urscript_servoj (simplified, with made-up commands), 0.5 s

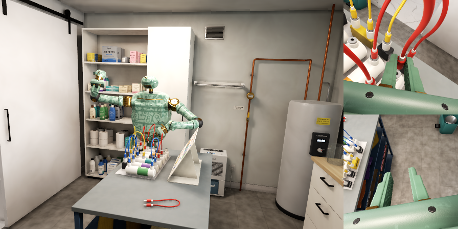R joints 105 76 -43 113 -130 120 -19, 434 -380 487, 73 13 -67, 24 -97 8, 28. L joints 52 54 -56 110 -98 46 -41, 500 119 147, 33 -80 -50, -91 -41 5, 13. Torso joints 351. Base. Camera 2126 578 642, -97 -17 -17, -18 98 4
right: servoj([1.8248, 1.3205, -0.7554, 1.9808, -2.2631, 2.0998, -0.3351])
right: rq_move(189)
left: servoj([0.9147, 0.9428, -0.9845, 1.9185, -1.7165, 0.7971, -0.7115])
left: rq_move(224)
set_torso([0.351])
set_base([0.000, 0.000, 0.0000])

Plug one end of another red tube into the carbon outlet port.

left: servoj([0.8815, 0.9269, -0.9760, 1.8869, -1.6669, 0.7640, -0.8329])
left: rq_move(255)
